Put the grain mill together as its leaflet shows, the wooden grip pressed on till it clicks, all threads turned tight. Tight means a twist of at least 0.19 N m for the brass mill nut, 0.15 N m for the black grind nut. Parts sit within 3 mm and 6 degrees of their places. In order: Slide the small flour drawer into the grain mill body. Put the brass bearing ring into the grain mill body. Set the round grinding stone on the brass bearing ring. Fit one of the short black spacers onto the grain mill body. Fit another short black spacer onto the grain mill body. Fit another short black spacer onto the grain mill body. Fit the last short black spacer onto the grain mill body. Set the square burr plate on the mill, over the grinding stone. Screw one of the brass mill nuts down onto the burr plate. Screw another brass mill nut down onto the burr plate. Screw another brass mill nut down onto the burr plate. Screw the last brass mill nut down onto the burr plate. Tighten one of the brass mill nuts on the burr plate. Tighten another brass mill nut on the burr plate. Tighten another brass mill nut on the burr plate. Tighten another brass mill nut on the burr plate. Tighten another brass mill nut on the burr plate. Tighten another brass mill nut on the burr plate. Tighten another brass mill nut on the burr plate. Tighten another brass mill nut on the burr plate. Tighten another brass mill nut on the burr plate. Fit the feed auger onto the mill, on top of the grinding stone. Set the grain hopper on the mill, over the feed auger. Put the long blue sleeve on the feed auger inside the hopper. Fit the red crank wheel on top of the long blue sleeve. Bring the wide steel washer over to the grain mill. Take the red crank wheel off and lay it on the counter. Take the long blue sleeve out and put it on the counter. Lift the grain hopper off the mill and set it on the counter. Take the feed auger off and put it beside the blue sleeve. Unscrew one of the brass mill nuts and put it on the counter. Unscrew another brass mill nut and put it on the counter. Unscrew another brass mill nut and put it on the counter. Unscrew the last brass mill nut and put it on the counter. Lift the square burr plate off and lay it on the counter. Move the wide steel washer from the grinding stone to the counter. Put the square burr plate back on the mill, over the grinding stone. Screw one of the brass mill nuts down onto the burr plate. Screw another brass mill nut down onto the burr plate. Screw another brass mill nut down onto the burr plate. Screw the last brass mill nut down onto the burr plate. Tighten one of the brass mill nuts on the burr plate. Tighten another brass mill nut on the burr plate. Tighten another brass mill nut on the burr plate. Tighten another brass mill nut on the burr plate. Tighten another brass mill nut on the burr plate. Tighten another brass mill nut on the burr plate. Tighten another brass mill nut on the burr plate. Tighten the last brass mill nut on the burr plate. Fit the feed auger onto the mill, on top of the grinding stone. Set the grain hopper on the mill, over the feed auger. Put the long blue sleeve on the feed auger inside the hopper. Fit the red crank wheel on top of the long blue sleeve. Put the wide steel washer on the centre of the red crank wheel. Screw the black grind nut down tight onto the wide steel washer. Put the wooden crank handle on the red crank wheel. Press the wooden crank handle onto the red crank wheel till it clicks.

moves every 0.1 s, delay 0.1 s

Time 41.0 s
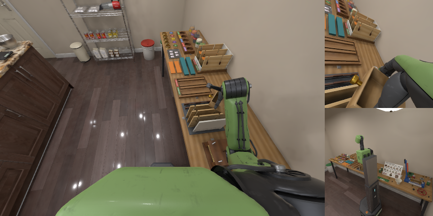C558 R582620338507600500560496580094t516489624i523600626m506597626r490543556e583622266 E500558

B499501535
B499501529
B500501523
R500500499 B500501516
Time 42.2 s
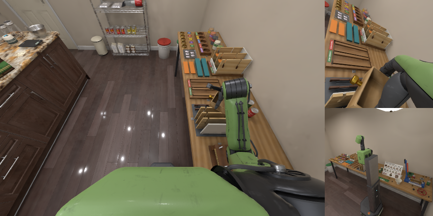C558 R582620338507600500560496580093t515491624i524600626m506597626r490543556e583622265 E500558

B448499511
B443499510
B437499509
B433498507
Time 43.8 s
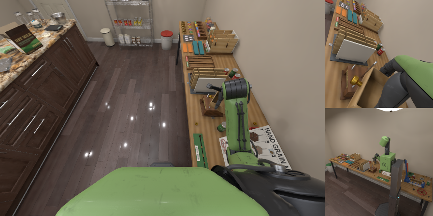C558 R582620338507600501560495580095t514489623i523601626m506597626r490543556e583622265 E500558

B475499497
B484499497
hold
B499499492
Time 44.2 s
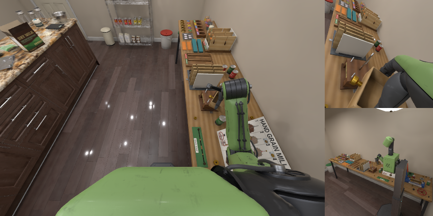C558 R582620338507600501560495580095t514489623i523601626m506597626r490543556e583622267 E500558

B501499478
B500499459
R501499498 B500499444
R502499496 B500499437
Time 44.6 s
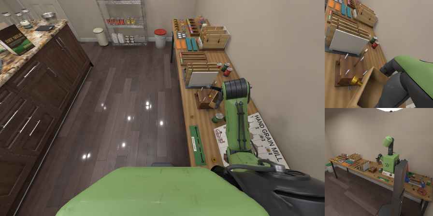C558 R582620337507600501560495580095t514489623i523601626m506597626r490543556e583622265 E500558

B500499437
B500499444
B500499457
B499499475
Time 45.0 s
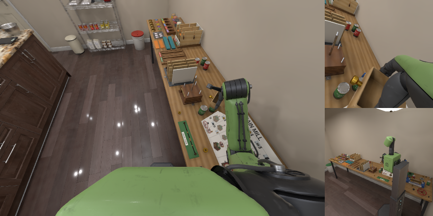C558 R582620338507600501560495580095t514489623i523601626m506597626r490543556e583622266 E500558

R499499500
R499499500
R499499501
hold
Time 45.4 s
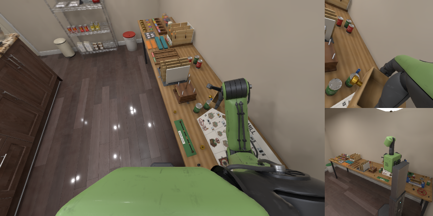C558 R582620338507600501560495580095t514489623i523601626m506597626r490543556e583622266 E500558

hold
hold
R497505515499496501500 B500500500
R493511532498492502500
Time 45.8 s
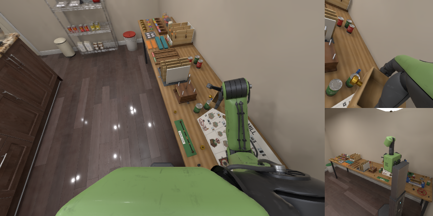C558 R582620338507600501560495580095t514489623i523601626m506597626r490543556e583622266 E500558

R488516544497489503500
R483518548497487502500
R479518548498486502500
R475518546498485502500
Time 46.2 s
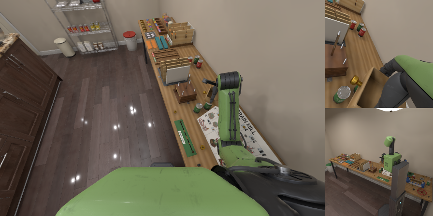C558 R577626354504600497548500588095t514489623i523601626m506597626r490543556e574622275 E500558

R471517544499485502500
R467515542499484501500
R464514540500484501500
R461513538500484501500
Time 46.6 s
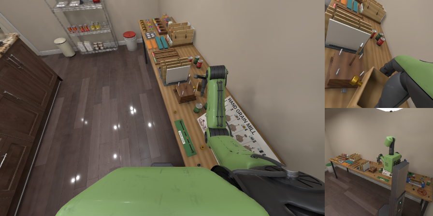C558 R564634374502600495524505597095t514489623i523601626m506597626r490543556e558617289 E500558

R458511535501483500500
R455509532501483500500
R452508529502483500500
R450507527502483499500
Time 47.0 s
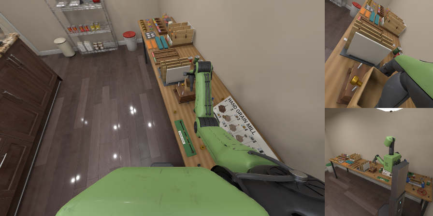C558 R549638387503600495504505600095t514489623i523601626m506597626r490543556e550612296 E500558

R449505524502482499500
R448503520503483498500
R448503516503483498500
R451504513503485498500
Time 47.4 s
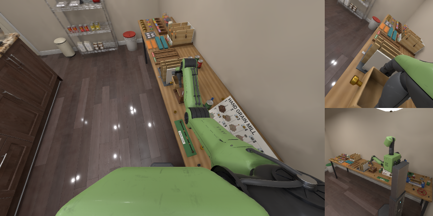C558 R526641398506600499476502597095t514489623i523601626m506597626r490543556e536602304 E500558

R465509508503489499500
R480516504502495499500
R493513501501498500500
R498504500
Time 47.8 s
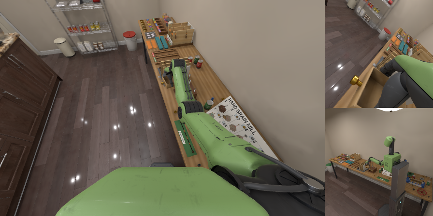C558 R514645401508600503463500593095t514489623i523601626m506597626r490543556e532599306 E500558

hold
hold
hold
R500503500e500503500
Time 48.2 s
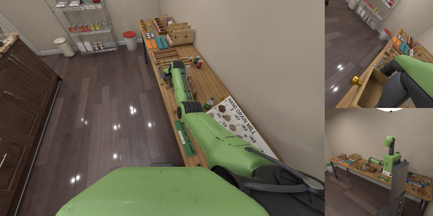C558 R513646401508600504463500593095t514489623i523601626m506597626r490543556e532599306 E500558

R500509500e500509500
R500517500e500516500
R500523500e500520500
R500526500e500521500
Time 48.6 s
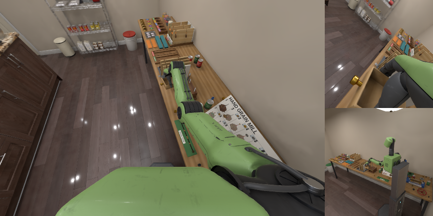C558 R513647401508600504463500593095t514489623i523601626m506597626r490543556e532599306 E500558

R500523500e500520500
R501519500e500520501
R501519500e500520501
R500519500t501522505i500490502e500520500
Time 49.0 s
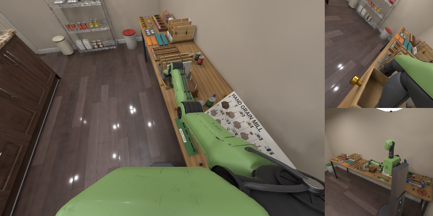C558 R513648401508600504463500593095t514489623i523601626m506597626r490543556e532600306 E500558

R500520500e500520500
R500520500e500520500
R500519500e500520500
R500519500e500520500
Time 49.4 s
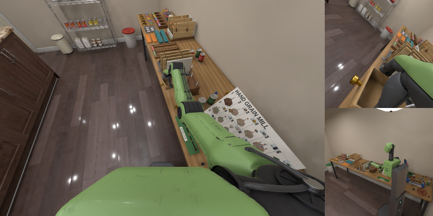C558 R513648401508600504463500593094t515489624i524600626m506597626r490543556e532599306 E500558

R500519500e500520500
R500520500e500520500
R500518500e500520500
R500514500e500520500
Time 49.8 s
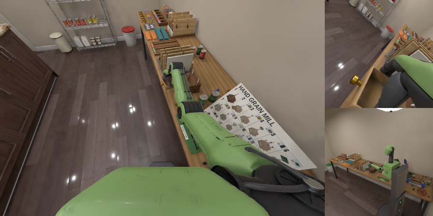C558 R513648401508600504463500593094t515489624i524600626m506597626r490543556e532599306 E500558

Re500514500
R500501500
R500499500
hold
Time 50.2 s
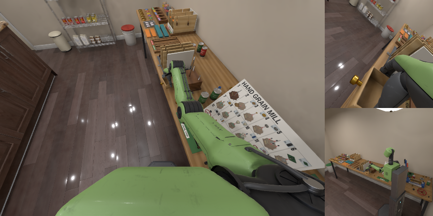C558 R513646401508600504463499593094t515489624i524600626m506597626r490543556e532599306 E500558

hold
R504509500500502500500
R508518501500504501500t499521504
R510520502500504500500
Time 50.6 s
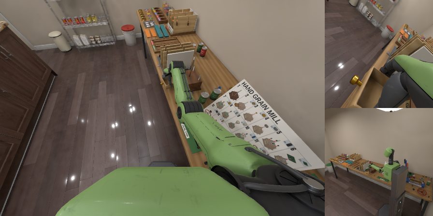C558 R513647401507600503464499593094t515489624i524600626m506597626r490543556e532599306 E500558

R510515502
R507511502500501499500
R503508501
hold
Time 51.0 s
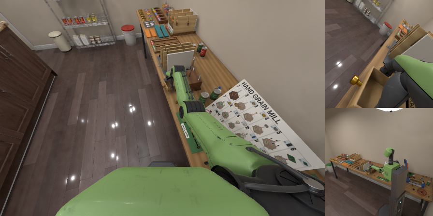C558 R517654402508600503467500594093t515490624i524600626m506597626r490543556e534599307 E500558

hold
hold
R501501499
R502501500501501500500
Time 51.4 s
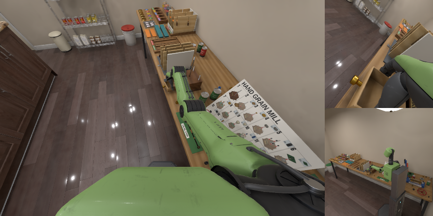C558 R517655402508600503467500595093t515490624i524600626m506597626r490543556e534598307 E500558

R502501500
R502500501
R502500500
R502500499
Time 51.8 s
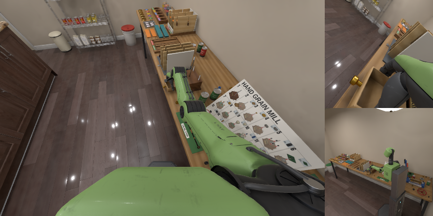C558 R518656402508600504468499595093t515490624i524600626m506597626r490543556e534599307 E500558

R502500497
R502499497
R501500498
R501501499
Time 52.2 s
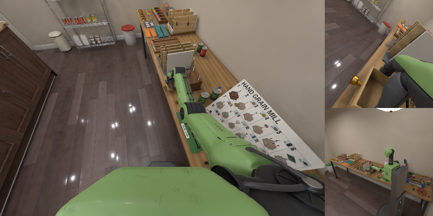C558 R519656401508600504468499595093t515490624i524600626m506597626r490543556e535600306 E500558

R502500501500500499500
R504500501
R505499502500501500500
R505499503500503501500
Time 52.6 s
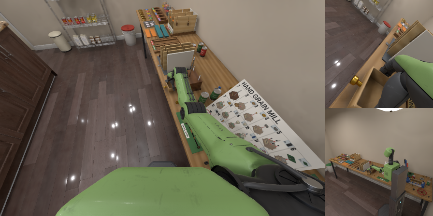C558 R520656402509600504468499595093t515490624i524600626m506597626r490543556e535600306 E500558

R505499504500503501500
R505499504500503501500
R505499504500503501500
R505499503
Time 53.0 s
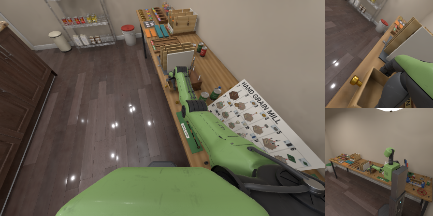C558 R522655403507600503472499596093t515490624i524600626m506597626r490543556e536599307 E500558

R505499503500502500500
R505499503500502500500
R505500503
R504500503500501500500
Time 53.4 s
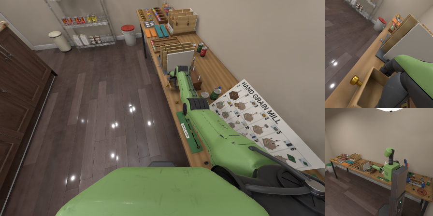C558 R524655405507600503475499597093t515490624i524600626m506597626r490543556e537597308 E500558

R503500501
hold
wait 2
Rt499510502i500496501m500493500
R500499500t500499500i500499500m500499500
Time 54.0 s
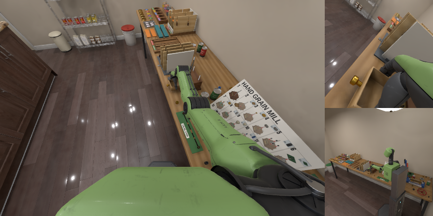C558 R525655405507600503476499597093t515490624i524600626m506597626r490543556e538596309 E500558

R500497500t500499500i500501500m500502500
R500494500t500498499i500503499m500503500
R500484500t500499500i500503499m500504500
R498475500501500501500i500503499m500506500r500499502
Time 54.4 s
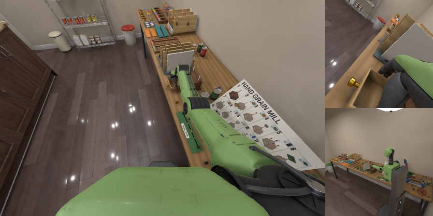C558 R525654405507600503476499597096t515488623i524602625m506599626r490543556e538596309 E500558

R488472503505500503500t501500500i500503499m500506499r500499505
R477477506509499505500r500498506
R469484508512499506500r500498506
R467491508513499506500i500501500r500499505
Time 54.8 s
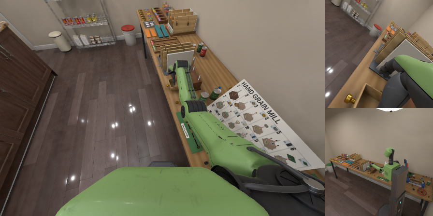C558 R519643407502599512476489596096t515487623i524605624m506605625r490541561e535599307 E500558

R466496508513500507500
R469501508513500507500m501501500r500500502
R476516507510500505500
R486531505506500502500
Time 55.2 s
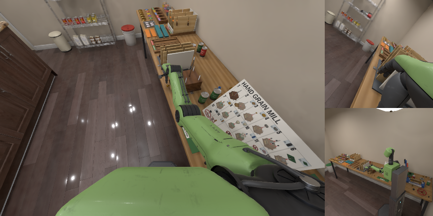C558 R505642411493595530477469592096t515488623i524606624m506606625r490540565e530602303 E500558

R499532503503500499500
R509522503502500497500
R516510504502500496500
R518502504501500495500
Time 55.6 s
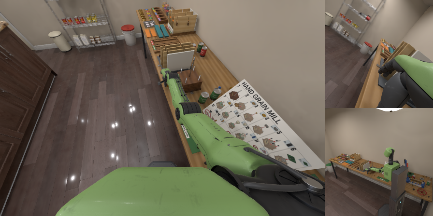C558 R506653413494594534477466591096t516488623i524606624m507606625r490540566e530600305 E500558

R519497505501500495500
R519496505501500495500t498500500
R519497505501500495500
R519498504501500495500
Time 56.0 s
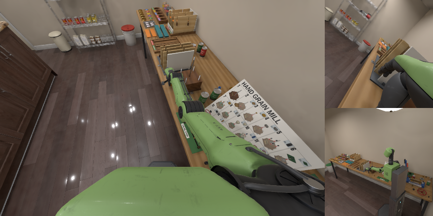C558 R514653415501594535474466590096t516487623i524606624m507606625r490540566e533599306 E500558

R519499505501500495500
R518500505501500495500t500501500
R518500505501500496500
R516501504501500496500
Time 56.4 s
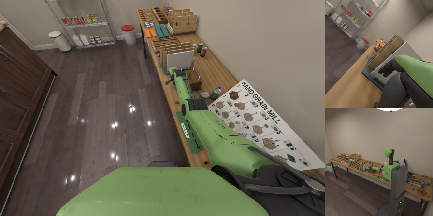C558 R523652417508593537472467590096t515488623i524606624m507606625r490540566e537597308 E500558

R509500502
hold
Rt498499500
hold
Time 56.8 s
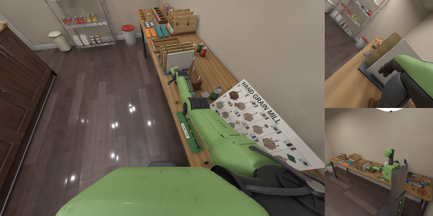C558 R525652418510592538471466590096t517488623i524606624m507606625r490540566e538596309 E500558

hold
hold
R491490498500500502500t497500499
R483479495499500505500
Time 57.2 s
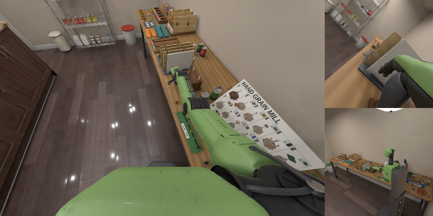C558 R525652418510592537471467590096t517488623i524606624m507606625r490540566e538596309 E500558

R482466495499500505500
R489458497499500503500t500500501
R494457499499500502500t500500501
R496464499500500502500
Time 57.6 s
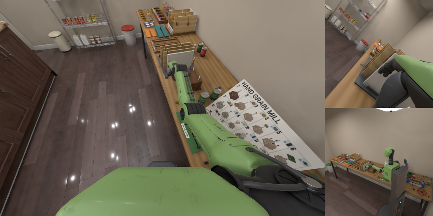C558 R519635416504593536473466590096t514488623i524606624m507606625r490540566e535601305 E500558

R498478500500500501500t501500500
hold
hold
hold
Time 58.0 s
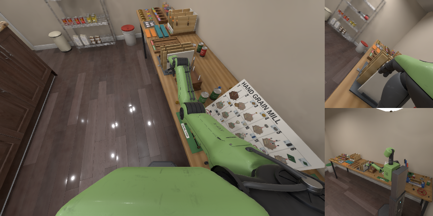C558 R518630416503593536474466590096t515488623i524606624m507606625r490540566e534600306 E500558

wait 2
Ri498500500m499493500
Ri496500500m498467495
Ri493500500m499444473
Ri493500499m500449457
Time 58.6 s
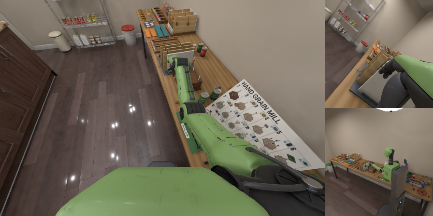C558 R518630416503593536474466590096t515488623i522606624m506595625r490540566e534600306 E500558

Rm504473460
Ri498500500m502493479
Rm500499491
Rm500499495
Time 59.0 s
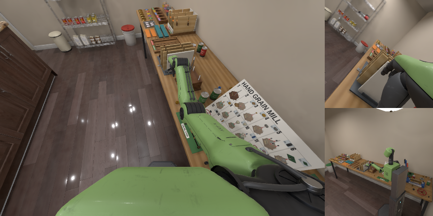C558 R518630416503593536474466590072t515488623i515606623m506544580r490540566e534600305 E500558

hold
R500499500
R500495500e500495500
R500487500e500487500
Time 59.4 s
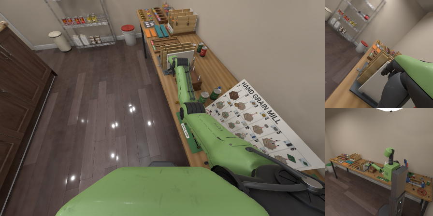C558 R518630416503593536474466590071t515488623i515605624m506543575r490540566e534600305 E500558

R500479500e500481500
R499474499e500479500
R499474499e500479500
R500478500e500479500
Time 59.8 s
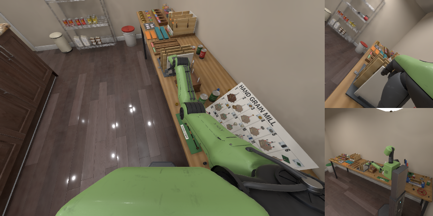C558 R518628416503593536474466590071t515488623i515605624m506543575r490540566e534600306 E500558

R500481500e500479500
R500483500e500479499
R500489500e500483499
hold
